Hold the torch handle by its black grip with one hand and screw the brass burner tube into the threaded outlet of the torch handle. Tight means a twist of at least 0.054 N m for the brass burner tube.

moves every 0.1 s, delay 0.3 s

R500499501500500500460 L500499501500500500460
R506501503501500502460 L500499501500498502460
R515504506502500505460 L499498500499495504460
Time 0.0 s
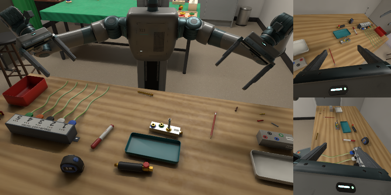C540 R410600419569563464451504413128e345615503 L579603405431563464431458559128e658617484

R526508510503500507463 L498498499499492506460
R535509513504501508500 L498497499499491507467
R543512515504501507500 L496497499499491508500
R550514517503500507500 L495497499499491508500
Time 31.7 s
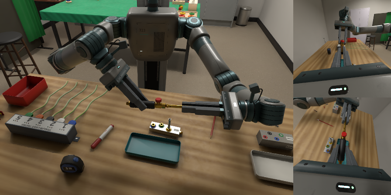C540 R497612372564573477482485403027e402603441 L528608367402508517517503599008e594630436

L497498503430505513500e489503498
L497498503431505513500
L497499502434505512500
L496499502453504509500
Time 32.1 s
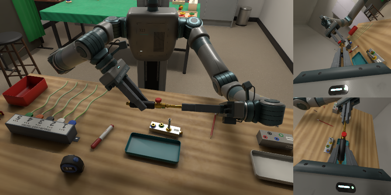C540 R496612372564574477482486403027e402603441 L527608366402508517518569570008e592631436

hold
L497499503491501502500
L497499503
hold
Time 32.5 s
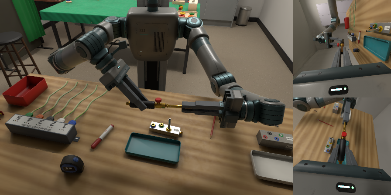C540 R496612372564574477482486403027e402603441 L527608366402508517507600493008e589632435

hold
L500498502
L503498501
L504498501
hold
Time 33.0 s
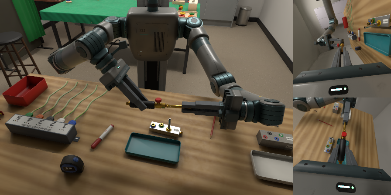C540 R496612372564574477482486403027e402603441 L527608366402508517505599486008e589632435

hold
hold
L499499502500500500511
L497499503504500500500
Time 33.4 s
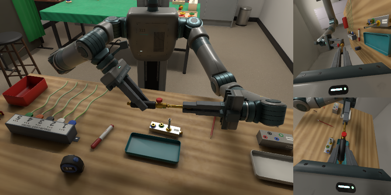C540 R497612372564573477482486403027e402603441 L528608366402508517505599486008e589631435

L497499503522498496500
L497499502544496492500
L499498502560495489500
L500499501567495488500
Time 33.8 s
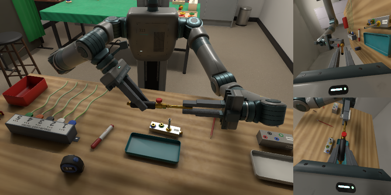C540 R497612372564573477481486403027e402603441 L528608366402508517506599488019e589631435

L500499502568495487500e501495499
L500499502569495487500
L500498502569495487500
L500498501569494487500
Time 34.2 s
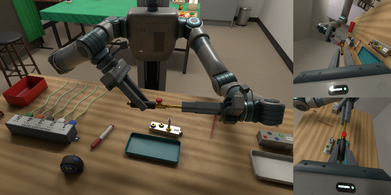C540 R497612372564573477481486403027e402603441 L527608366402508517516583554019e591631436

L500498501569494487500
L500499501568494487500
L500499502568495488500
L500499502569495488500
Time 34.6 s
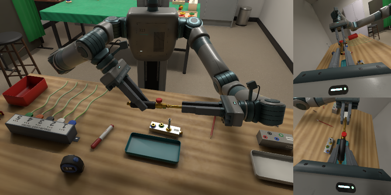C540 R497612372564573477481486403027e402603441 L527608366402508517518514597019e592630436

L500499502569494487500e502496499
L500499502569494487500
L499499502569495487500
L500499502569495487500
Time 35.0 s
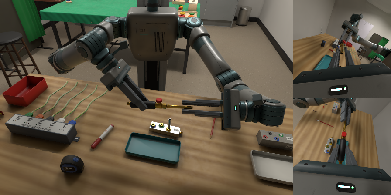C540 R497612372564573477481486403027e402603441 L527608366402507517509437577019e595629436

L500498501569495487500
L500499501568494487500
L500499502568494487500
L500499502568494487500
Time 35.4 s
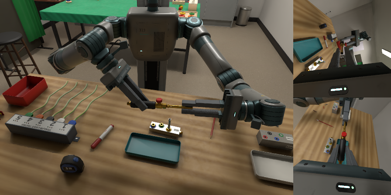C540 R497612372564573477481486403027e402603441 L527608367402508517493400506019e597628437

L500498502569495487500
L500498501569495487500e500493499
L499499501569495487500
L500499501569495487500
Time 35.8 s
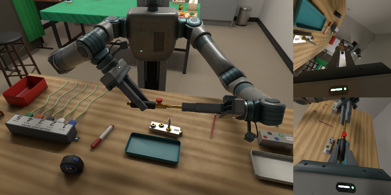C540 R497612372564573477481486403027e402603441 L528608367402508517483422439019e600626437

L500499502569495487500
L500498502568494487500
L500499502568494487500
L499499502565495488500
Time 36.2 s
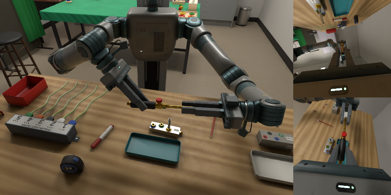C540 R497612372564573477481486403027e402603441 L527608366402508517483505402019e602624437

L500499501546497492500
L500499501524498496500
hold
hold
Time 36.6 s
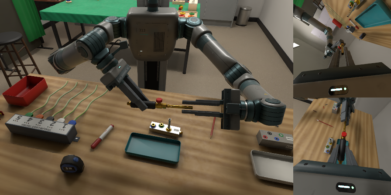C540 R497612372564573477481486403027e402603441 L528608367402508517495575434019e605622438

hold
L499498502500500500500
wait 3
L500499502500500500480
hold
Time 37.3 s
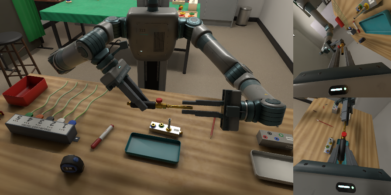C540 R497612372564573477481486403027e402603441 L527608366402508517497583444019e606621438

hold
hold
L500499502488501502500
R499498501500501500500 L499499502466503506500
L499499502446505510500
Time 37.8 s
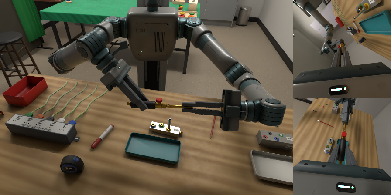C540 R497612372564573477481486403027e402603441 L528608366402508517497583444008e606621438

L499499502435505512500
L499499502432505512500
L500499502431505512500
L500499502431505512500
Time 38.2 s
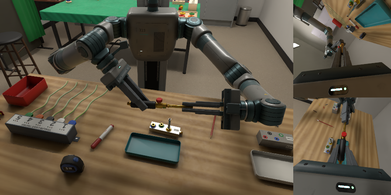C540 R497612372564573477481486403027e402603441 L528608367402508517491561421008e605622438

L500499502431505512500
L499499502431505513500
L500499501431505513500e487505497
L500499501431505513500
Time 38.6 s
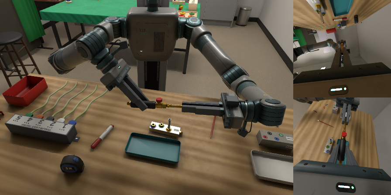C540 R497612372564573477481486403027e402603441 L527608367402507517482494402008e602624437

L499499501431504513500
L499499502431504513500
L500499502431504513500
L500499502431504513500
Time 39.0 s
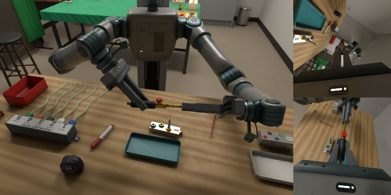C540 R497612372564573477482486403027e402603441 L527608367402508518483422439008e599626437

L500499501431505513500
L500499501431505513500
L500499501431505514500
L499498502431505514500
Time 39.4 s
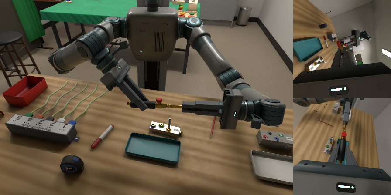C540 R497612372564574477482486403027e402603441 L527608367402508517495401516008e597628436

L499498502432505514500e488504498
L500498502432505514500
L500499502431505514500
L500499502431505514500
